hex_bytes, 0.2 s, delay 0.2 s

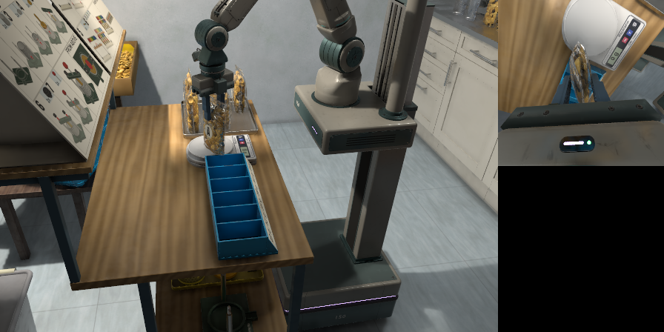R -93 557 1117, 0 100 1, 78 0 62, 34. Base. Camera 747, 1 55 84, 100 -1 0

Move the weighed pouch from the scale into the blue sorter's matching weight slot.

66C6E87D08087FC642B6D800800800
